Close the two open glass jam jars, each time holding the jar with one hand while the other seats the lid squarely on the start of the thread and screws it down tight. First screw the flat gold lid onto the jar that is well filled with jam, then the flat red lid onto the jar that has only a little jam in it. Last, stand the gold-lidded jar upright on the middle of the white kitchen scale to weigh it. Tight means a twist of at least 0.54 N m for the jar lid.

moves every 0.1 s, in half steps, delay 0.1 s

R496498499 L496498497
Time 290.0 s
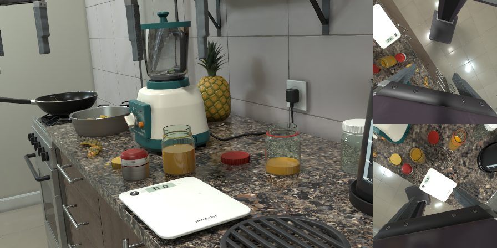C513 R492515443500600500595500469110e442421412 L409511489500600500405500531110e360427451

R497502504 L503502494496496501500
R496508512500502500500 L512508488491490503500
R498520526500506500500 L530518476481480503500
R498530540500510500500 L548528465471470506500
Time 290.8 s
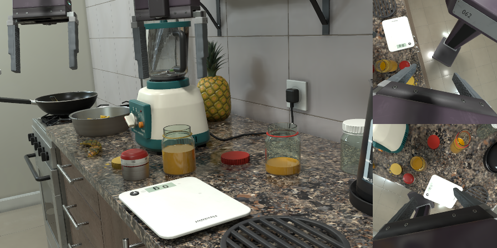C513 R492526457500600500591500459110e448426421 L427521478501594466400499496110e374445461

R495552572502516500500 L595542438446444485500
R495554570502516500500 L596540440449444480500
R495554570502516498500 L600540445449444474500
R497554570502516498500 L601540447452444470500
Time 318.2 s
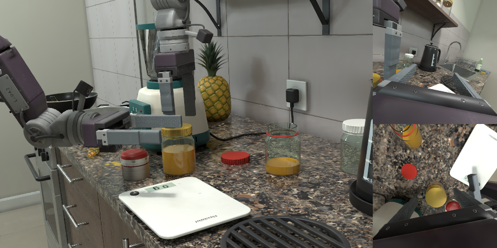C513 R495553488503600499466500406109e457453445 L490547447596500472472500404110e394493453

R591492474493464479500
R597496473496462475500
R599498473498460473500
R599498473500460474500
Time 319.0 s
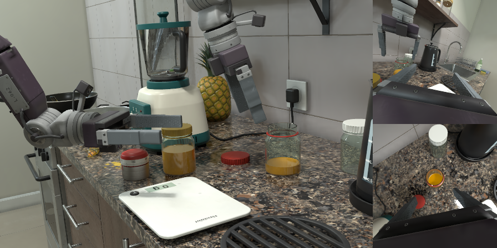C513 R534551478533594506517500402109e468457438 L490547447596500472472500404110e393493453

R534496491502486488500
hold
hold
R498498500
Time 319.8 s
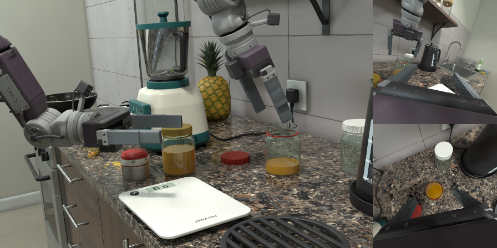C513 R543551476539591511529500404109e470458435 L490547447596500472472500404110e393493453

R510530504
R515542506
R521552507
R521554507
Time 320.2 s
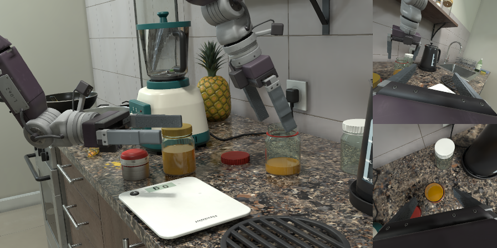C513 R545557477539591511529499404109e472465437 L490547447596500472472500404110e393493453

R517548507
R515538504502498498500
R510524502
R504512501
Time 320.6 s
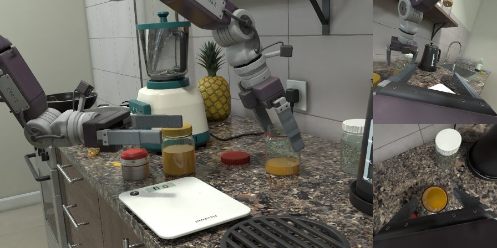C513 R550568479539592511529500404109e475479437 L490547447596500472472500404110e394493453

R500504500
hold
hold
hold
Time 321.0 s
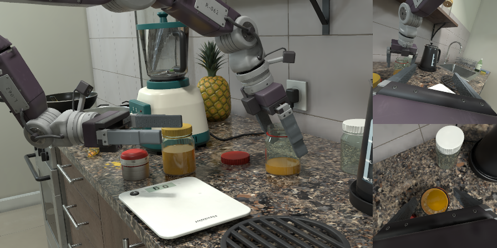C513 R551570479539591512529500404109e476482437 L490547447596500472472500404110e394493453

R496496497500500500460
R496496497500500500460
R496496497500500500460
R496498497500500500460
R496498499500500500460
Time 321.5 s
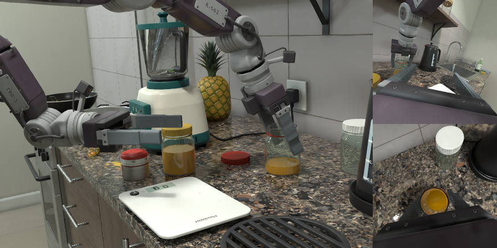C513 R551570479539591512529500404075e476482437 L490547447596500472472500404110e393493453

R496498499500500500490
R496498499500500500490
R496498497500500500490
hold
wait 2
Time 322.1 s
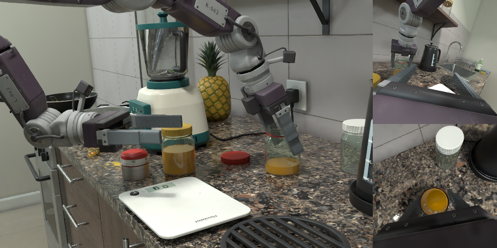C513 R551570479539591512529500404075e476483437 L490547447596500472472500404110e393493453

hold
R496488499
R494478497500502500500
R489462492500510498500
R478452482500520498500
R463446468500534500500
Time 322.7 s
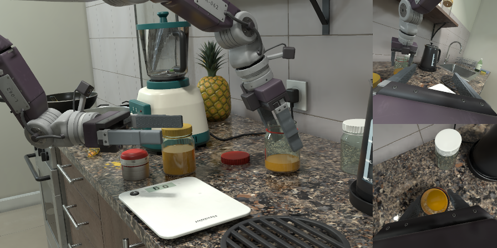C513 R551567479539591511527500404075e475478437 L491548447596500472472500404110e393493453

R448450455500550502500
R436456443500566500500
R427464436500578500500
R420466431500582502500
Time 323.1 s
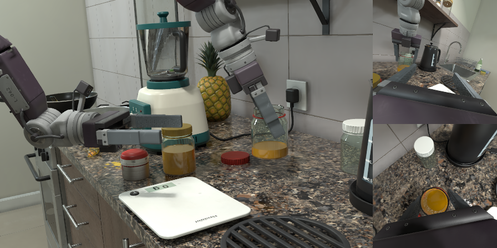C513 R541557470541591498493501400075e470462438 L490547447596500472472500404110e393493453

R418466430498584502500
R418466430498584502500
R418468432500584500500
R415468434500582500500
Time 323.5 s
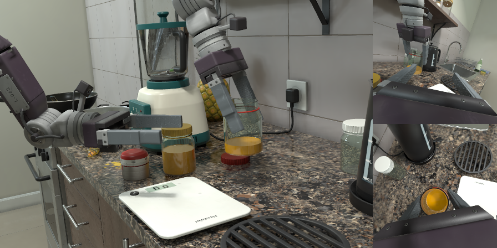C513 R525551456532591475438501421075e464451438 L490547447596500472472500404110e393493453

R415468436500580502500
R417472446498570502500
R421476461498558502500
R426482482500540502500
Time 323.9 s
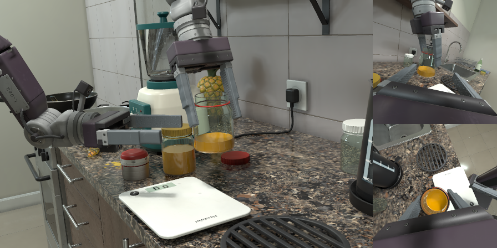C513 R509545444515591462406501466075e460444435 L490547447596500472472500404110e393493453

R430488497500524502500
R432494508
R435496514
R441496515
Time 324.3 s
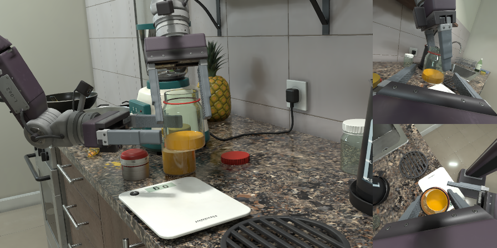C513 R495543442507591460401501485075e455439435 L490547447596500472472500404110e393493453

R449498512
R464498509
R477498504
R488496502
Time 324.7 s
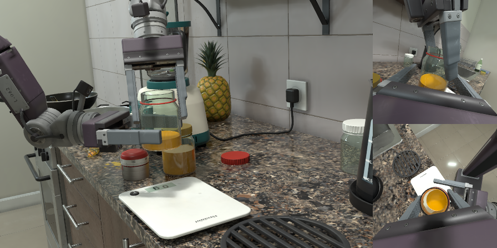C513 R485543445506591460401500485075e450437437 L490547447596500472472500404110e393493453

hold
hold
hold
L496498499500500500460
L496498499500500500460
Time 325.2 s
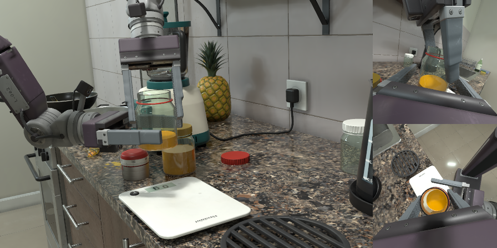C513 R484543446506591460401500485075e450437437 L490547447596500472472500404110e393493453

L496498497500500500460
L498498498500500500460
L498498498500500500490
L496498497500500500490
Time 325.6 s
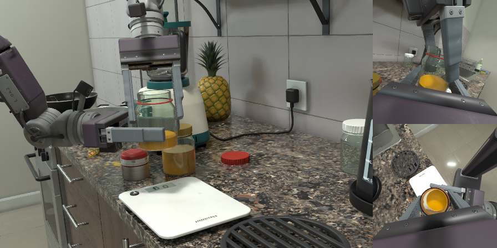C513 R484543446506591460401500485075e450437437 L490547447596500472472500404075e393493453

L496498499500500500490
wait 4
R496498497500500498525
hold
hold
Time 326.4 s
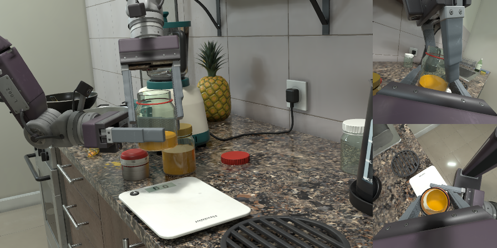C513 R484543446506591460401500485078e450437437 L490548447596500472472500404075e393494453

L498494498
R496494501
R495486503
R496472510
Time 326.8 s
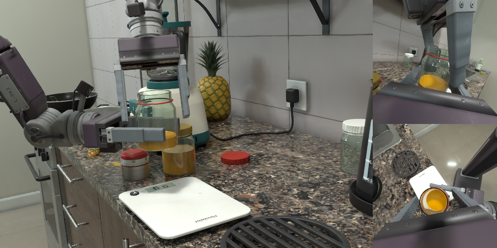C513 R483542446507591460401500485100e449436437 L490548447596500472472500404075e394493453

R495456517
R494442525
R495434530
R506436537500494502500
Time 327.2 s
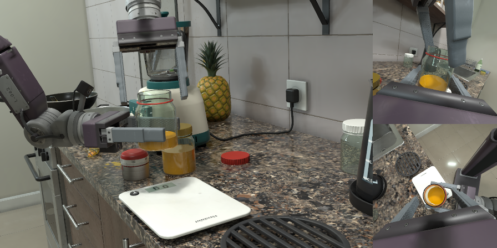C513 R483533450507591460401501485100e447434436 L490548447596500472472500404075e394493453

R523448548500488502500
R541466559500480500500
R560482568502472500500
R569498574502464500500
